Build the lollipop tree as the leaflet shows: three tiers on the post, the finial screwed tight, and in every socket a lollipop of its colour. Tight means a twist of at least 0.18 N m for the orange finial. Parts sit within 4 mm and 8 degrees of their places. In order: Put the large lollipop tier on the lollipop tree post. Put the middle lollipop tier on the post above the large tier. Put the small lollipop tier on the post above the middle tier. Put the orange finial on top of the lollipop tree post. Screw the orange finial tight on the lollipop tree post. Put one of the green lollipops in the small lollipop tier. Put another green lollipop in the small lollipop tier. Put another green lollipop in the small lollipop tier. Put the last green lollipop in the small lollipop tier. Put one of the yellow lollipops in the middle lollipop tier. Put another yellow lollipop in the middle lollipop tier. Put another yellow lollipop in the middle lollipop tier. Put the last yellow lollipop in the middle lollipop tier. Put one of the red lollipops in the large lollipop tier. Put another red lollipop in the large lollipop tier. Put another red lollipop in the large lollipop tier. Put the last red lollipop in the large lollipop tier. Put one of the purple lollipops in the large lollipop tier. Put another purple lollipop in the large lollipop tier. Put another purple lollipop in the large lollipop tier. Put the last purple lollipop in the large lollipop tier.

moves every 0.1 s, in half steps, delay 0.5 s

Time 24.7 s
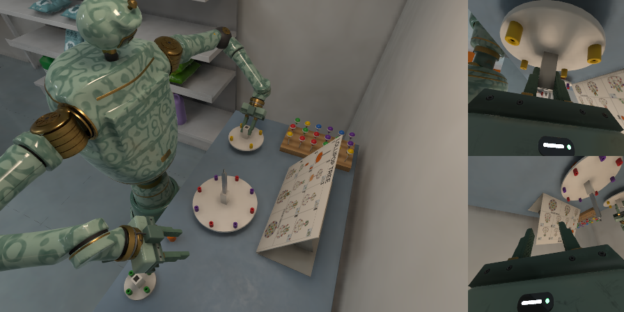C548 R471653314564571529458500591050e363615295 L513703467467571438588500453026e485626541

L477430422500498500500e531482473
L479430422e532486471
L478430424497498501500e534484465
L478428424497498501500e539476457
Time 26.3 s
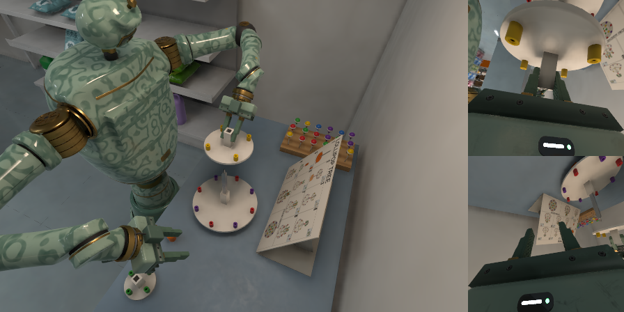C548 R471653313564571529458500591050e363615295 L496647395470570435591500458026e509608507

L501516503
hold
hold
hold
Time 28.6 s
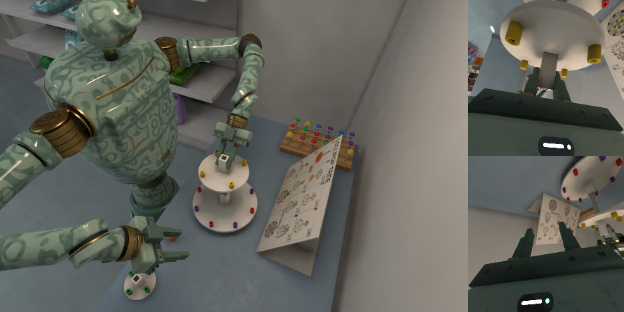C548 R471653313564571529458500591050e363615295 L493659379471569434592500460026e514612487

hold
hold
L498498499
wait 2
L498514499
L498532499497500501500
L499562497
L499580496
L499590496e498550489
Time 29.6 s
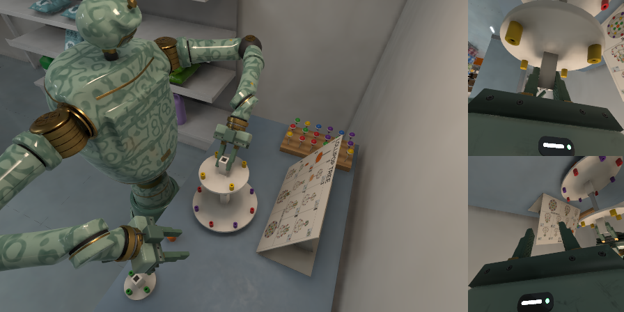C548 R471653313564571529458500591050e363615295 L493661379471570434592500460026e514612487

L501586496
L501568496
L501544496
L501524496
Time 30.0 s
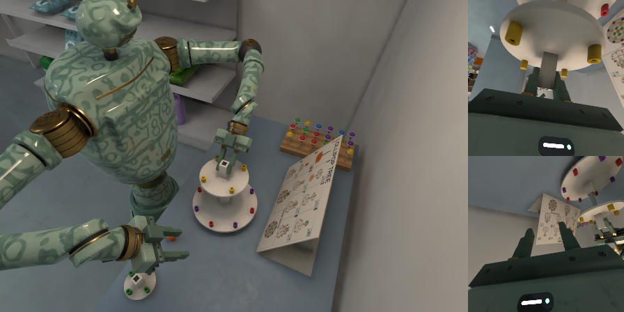C548 R471653314564571529458500591050e363615295 L493668379471569434592500460026e514617487

L501514496
hold
hold
L501502496500498500524
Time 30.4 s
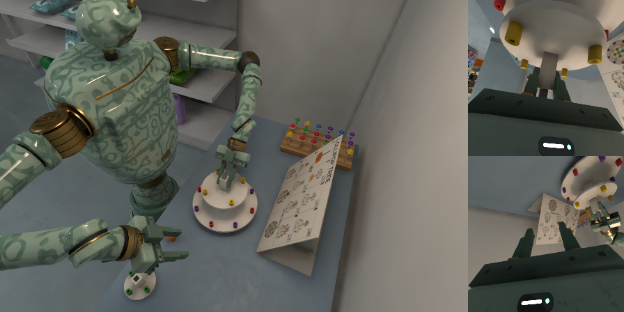C548 R470653314564571529458500591050e363615295 L493686379471569434592500460026e513627485

hold
hold
L500498500
L501496503
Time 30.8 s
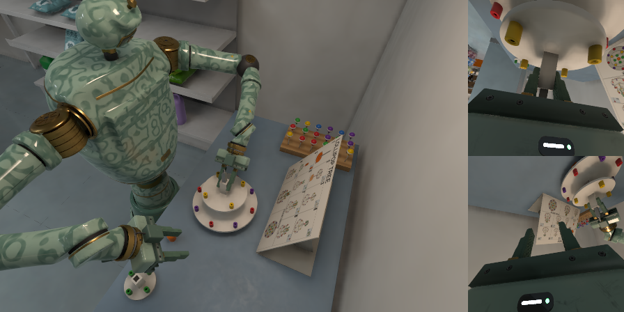C548 R470653314564571529458500591050e363615295 L493689379471569434591500460026e513629485

L504488512
L509476522
L514464533
L516456540
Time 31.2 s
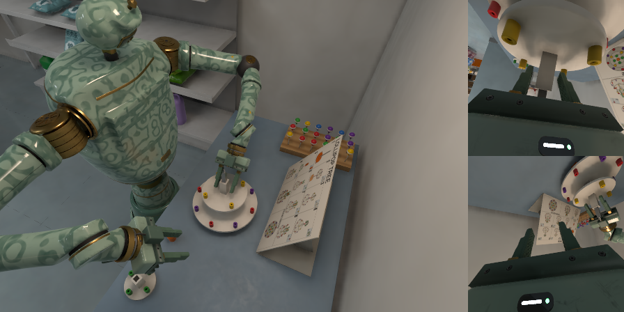C548 R471653313564571530458500591050e363615295 L493690378471569434592500460050e513630484

L512442532
L506426519500502500500
L502412511e500448517
L501402509e499440515
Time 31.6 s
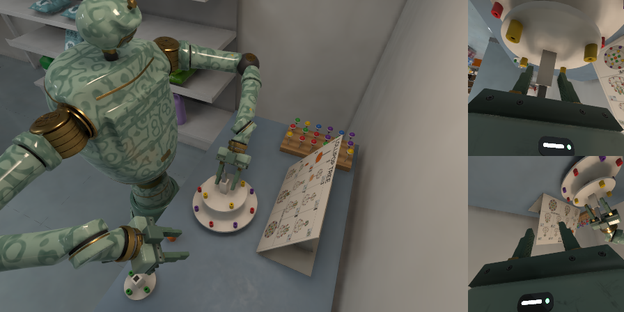C548 R471653313564571530458500591050e363615295 L494687381472569433592500461050e513628487

L500400506
L498406506
L499428504
L501454503
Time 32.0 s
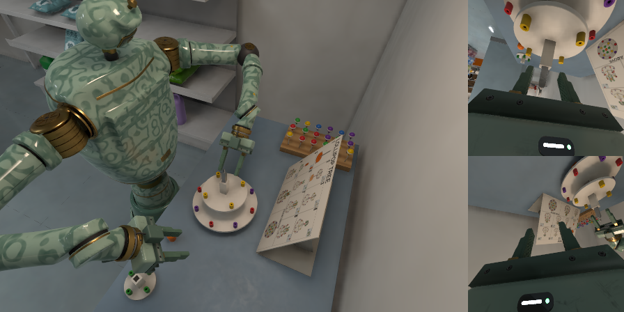C548 R471653314564571530458500591050e363615295 L497674388472569433592500461050e513621495

L502478501
hold
hold
hold
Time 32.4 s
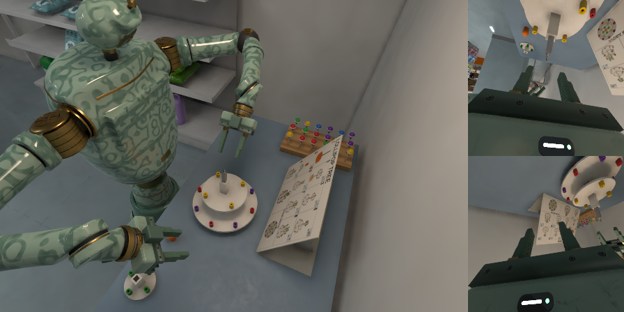C548 R470653313564571530458500591050e363615295 L497653389472569433592500461050e512609498

B500502497
B500507487
B501514472
B502522459
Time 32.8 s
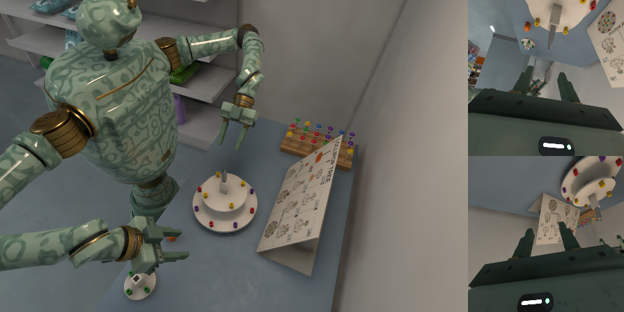C548 R471653313564571530458500591050e363615295 L498647389471569433592500461050e512607499

B502528448
B502533438
B503536431
B503538428
B503538429
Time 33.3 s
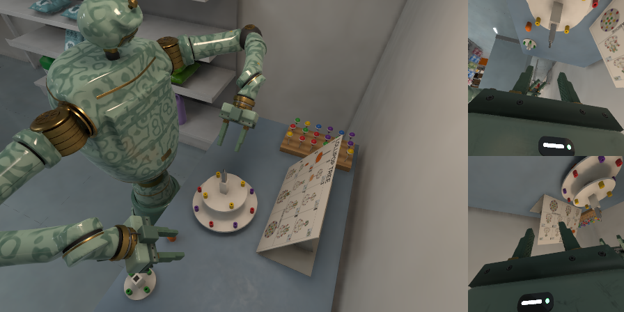C548 R467653313565571527462500593050e359615300 L497647387468569435590500456050e516607497

B503536432
B503533438
B502528447
B501521459
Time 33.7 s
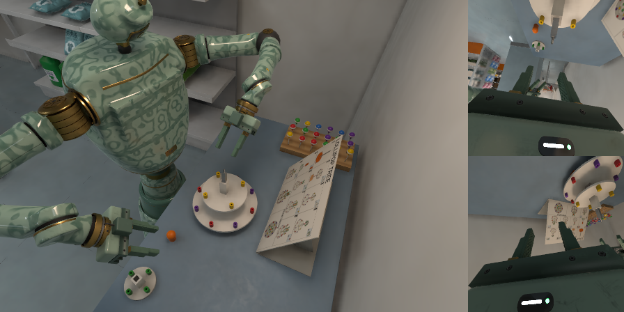C548 R451653315569571514480500598050e343615322 L495647383457569442581500441050e533607487

B501514473
B500507487
hold
hold
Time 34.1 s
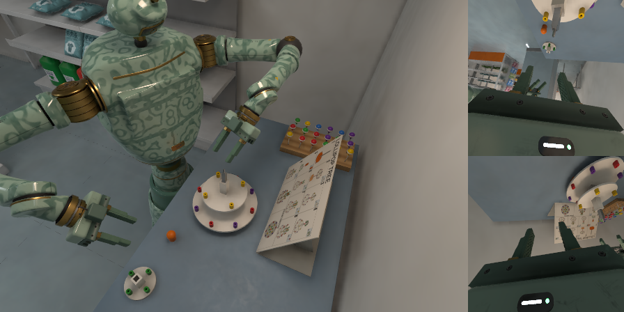C548 R435653321571571500500500600050e330615349 L492647379446569452567500426050e550607472

hold
hold
R501504498499504502500 L505496504500498500500
R502512494500508506500 L512494509500496500500
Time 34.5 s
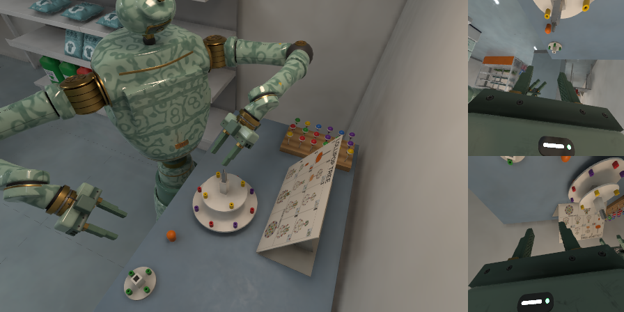C548 R429653324570571494509500600050e326615362 L490647376442569457560500420050e556607464

R504532489502516511500 L536500524500488500500
R504554484503524516494 L562506539500480500500
R498572482504528518500 L582510551500474500500
R489582483506528519500 L590512556500470500500
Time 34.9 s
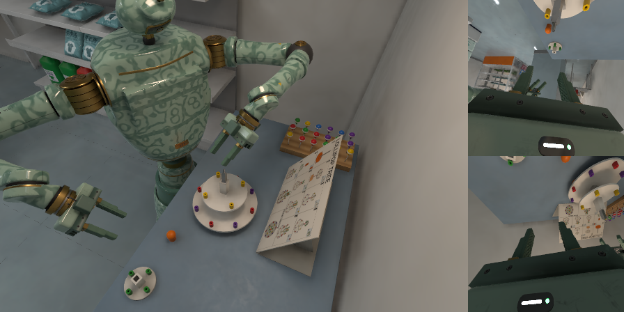C548 R428653324570571494509500600050e326615362 L490647376442569457560500420050e556607464

R481592482506528519500 L592512558500468500500e499506608
R476598483506528519500 L592512558502468501500
R478598484508528520500 L594512557503468499500
R483594483508530520500 L596514558501468498500
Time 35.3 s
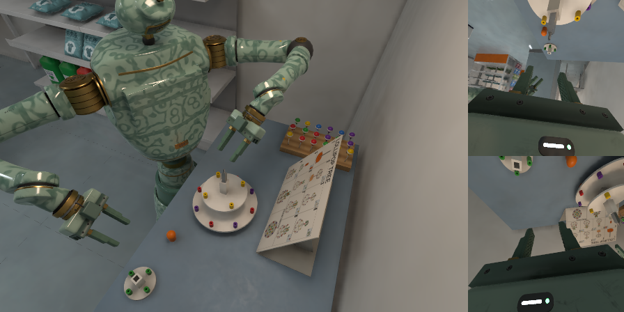C548 R429660322563576487521500598045e329615359 L497647381446569451567500426050e559607474

R490586481508528518500 L596512558500468500500
R499576480510526514500e553512466 L595512560500468500500
R505560485507516509500 L594512559501470498500
R508538490501506504500 L589512555503472499500
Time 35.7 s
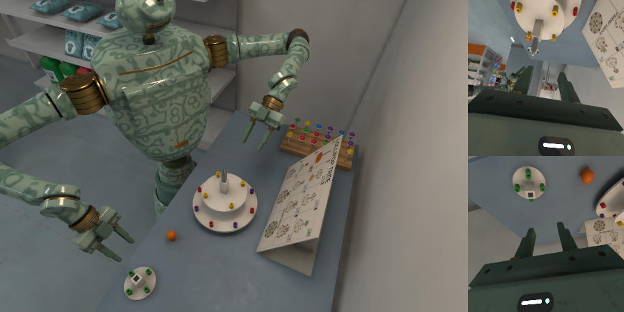C548 R426680318548585479541499591044e334617355 L518649394459568440583500444050e559610498

R503518497 L568508541502478501500
L543504528500486500500
R500500500 L522502514
hold
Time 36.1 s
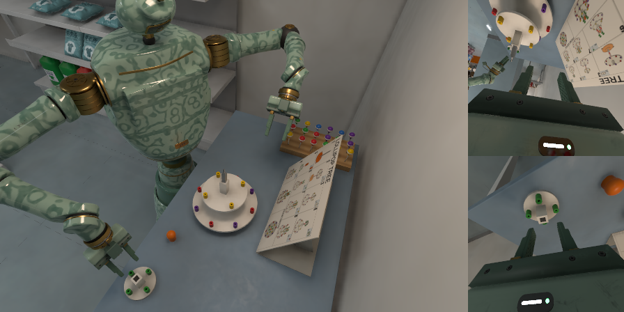C548 R424700314532592477559499581044e344620348 L539652407475568431594500466050e553614518

hold
hold
R499506496
R502516490
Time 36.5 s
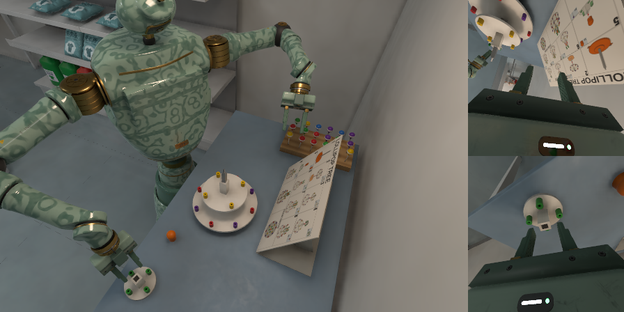C548 R425705312529593477561500579044e347621346 L554654417486569429598500481050e548615528

R509530488
R513538488
R510534489
R508524495
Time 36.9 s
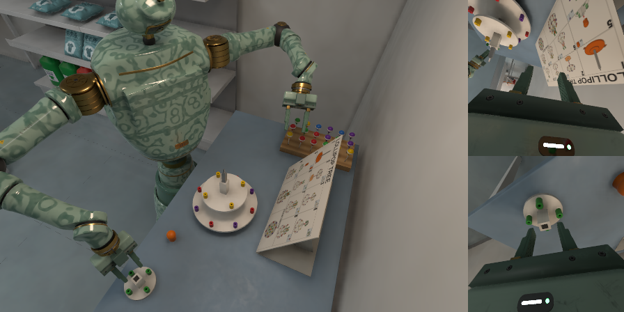C548 R425705312529593477561500579044e348621345 L555654417487569429598500482050e548615528

hold
R500502500
hold
R498500499500500500460
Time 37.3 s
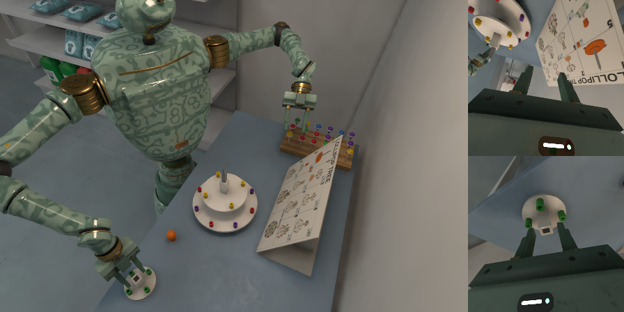C548 R427711310529593477561500579044e352624344 L555654417487569429598500482050e548615528

R498500499500500500460
R500500500500500500474
hold
R500496500
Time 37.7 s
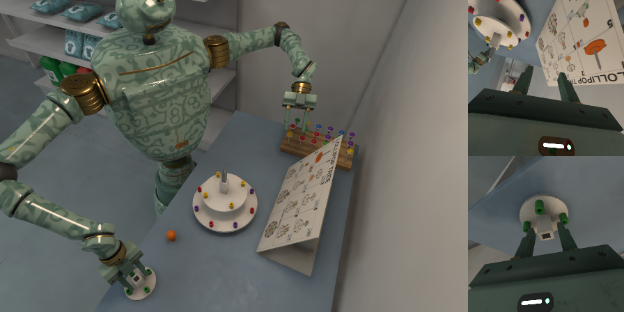C548 R428714309529593477561500579044e354626343 L555654417487569429598500482050e548615528

R500484500
R502466501
R511442500
R521424501
R542416513502498501500e513468492
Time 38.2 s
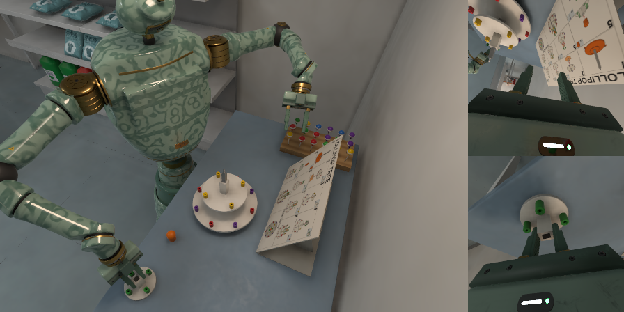C548 R428714309529593477561500579025e354626343 L555654417487569429598500482050e548615528

R560420528e526464486
R573432545500496500500
R579446558500496500500
R579452564500496500500
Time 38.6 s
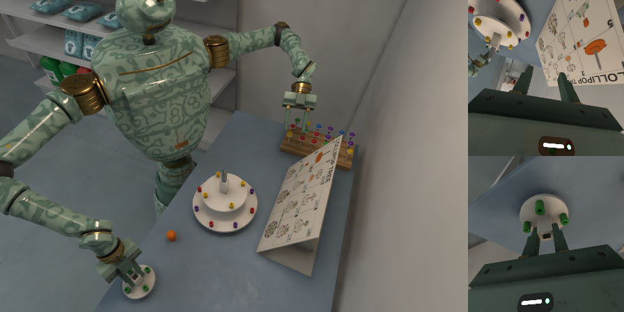C548 R429707309530593477561500579025e352623343 L555654417487569429598500482050e548615528

R578456566500494500500
R581454563501494498500
R583452560501494498500
R581448559500492500500e579464494
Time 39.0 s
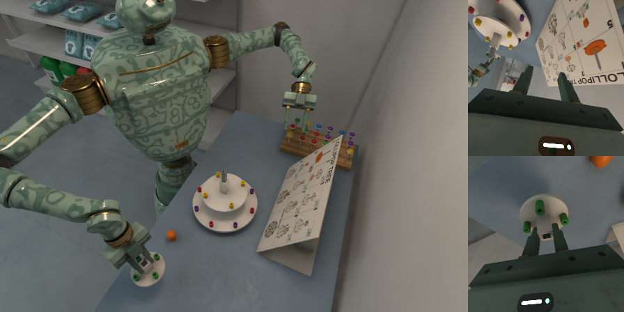C548 R440691314530593478560500580025e357616341 L555655417487569429598500482050e548616528

R579448558500492500500e585460501
R580448556500494500500
R580448556501494498500
R578446560501492498500
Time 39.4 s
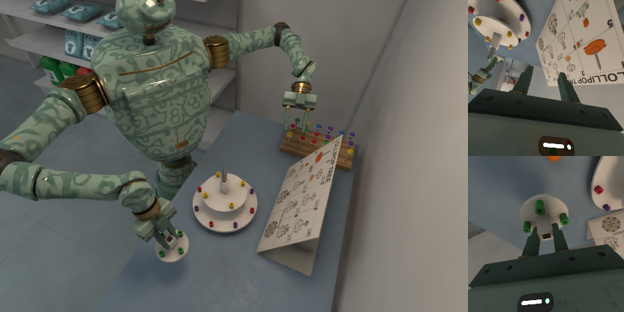C548 R456682327530593478558500582025e371612337 L555654417487569429598500482050e548616528

R577448564500490500500
R575452569500490500500
R571454574501490498500
R568458578501490498500
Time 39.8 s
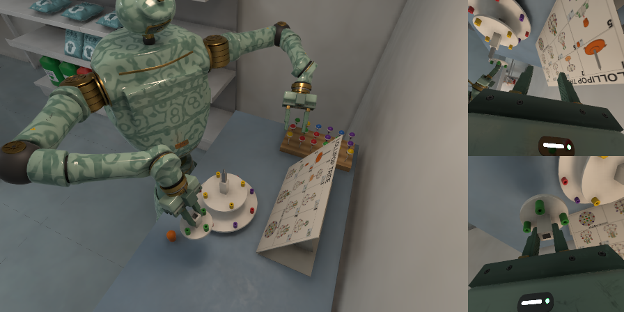C548 R476669341531593480553500585025e390604337 L555654417487569429598500482050e548615528

R563462578501490498500
R552472568501492498500
R537486551500494500500
R520504528
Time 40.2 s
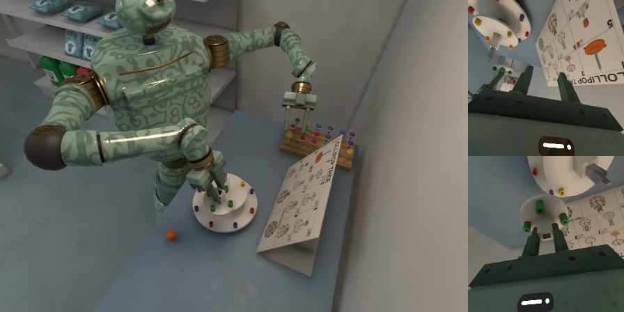C548 R493658355533593482547500588025e408597342 L555654417487569429598500482050e548615528

R505518508
R498516499501500498500
R498506499
hold
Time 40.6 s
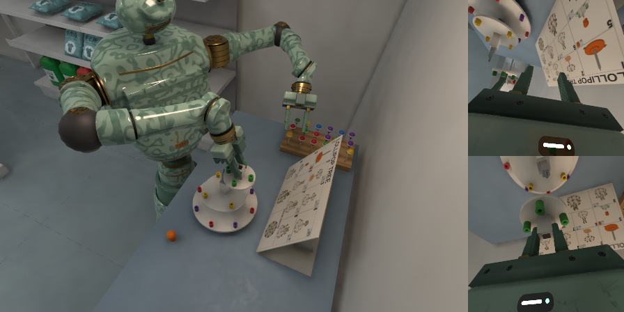C548 R507651371534593485541499591025e423592350 L555654417487569429598500482050e548615528

hold
R485498505
R466498511
R444498520
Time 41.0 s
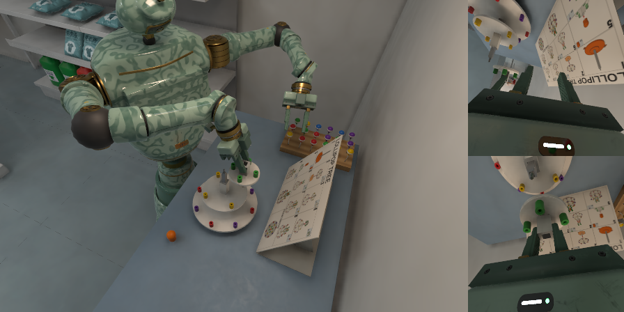C548 R510653374535593486540499592025e426593352 L555654417487569429598500482050e548615528

R429498527499500502500
R436502524
R458506517499500502500
R480510510
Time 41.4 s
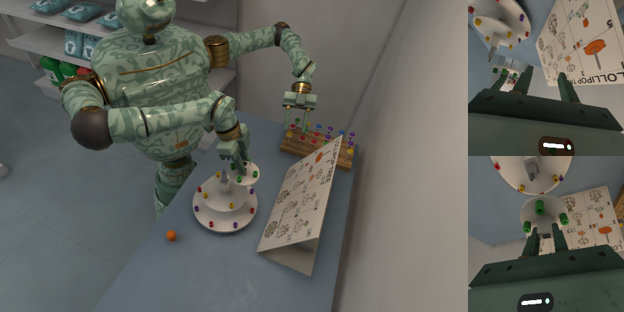C548 R509653375535593486540499592025e425593352 L555655417487569429598500482050e548615528

R494514504
R497518501
R498520499
R498524499
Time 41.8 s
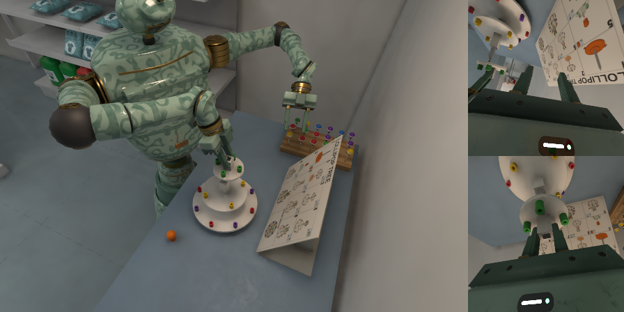C548 R496653380535593485540500592025e418589349 L555654417487569429598500482050e548615528

R499524502
R499514502
hold
hold
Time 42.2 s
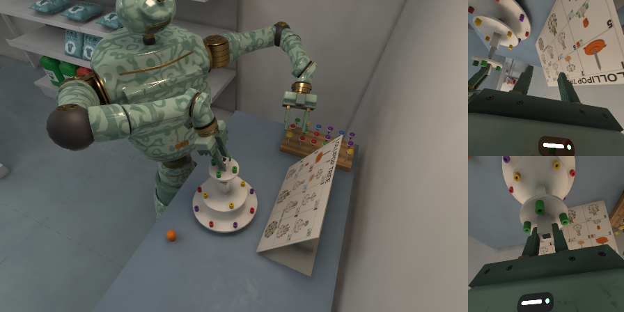C548 R494656381534593485540500592025e417589348 L555655417487569429598500482050e548615528

R500514500
R500530500
R498540499
R497542501
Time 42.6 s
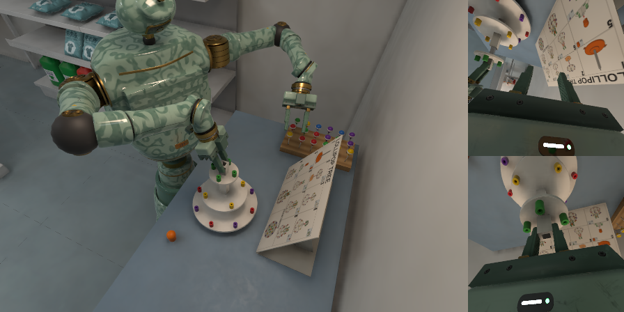C548 R494661381534593485540500592025e418592348 L555654417487569429598500482050e548615528

R498534499
R498522499
R498510499
hold
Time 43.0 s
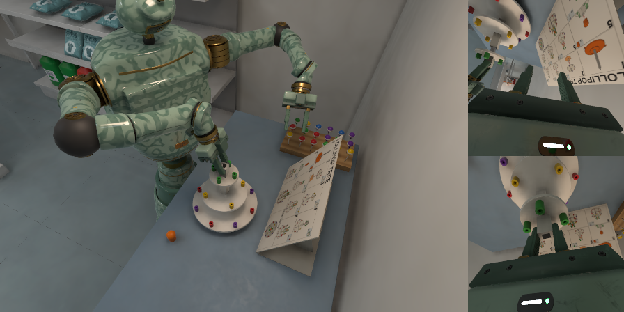C548 R494665381534593485540500592025e419594347 L555654417487569429598500482050e548615528

hold
R498504499500500500519
hold
R500502500
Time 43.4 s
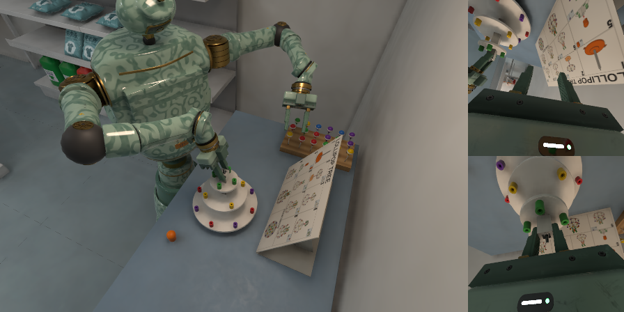C548 R494672381535593485540500592025e420599347 L555654417487569429598500482050e548615528

hold
R498500499
R493486502
R488470504
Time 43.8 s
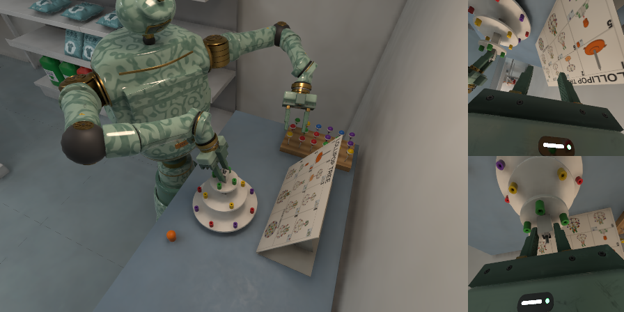C548 R494672381535593485540500592043e420599347 L555655417487569429598500482050e548615528

R480456508
R473452509
R467468503502496505500
R471488487502490507508
R466512471502480511500
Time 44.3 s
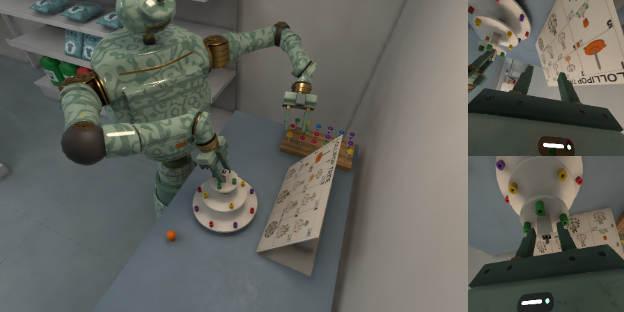C548 R494672381535592485540500592042e420599347 L555655417487569429598500482050e548615528

R455528458505474515500
R446538455505472515500
R441544457503470516500
R440550459502468518500
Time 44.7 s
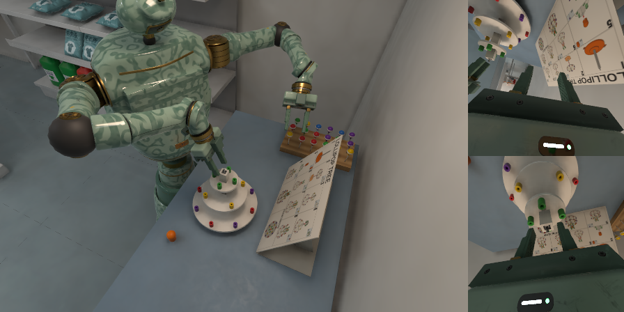C548 R489663382535593486539500592044e416593346 L555654418487569429598500482050e548615528

R444554461500468517500
R447560460500470517500
R449566458498470516500
R454574456498470516500
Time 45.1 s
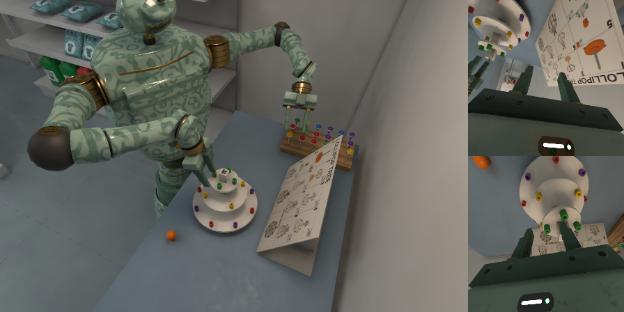C548 R480669374528596494521500598052e405599340 L555655417487569429598500482050e548615528

R462578452496470516500
R469578455495472513500
R474574461496476511500
R484558475497484508500
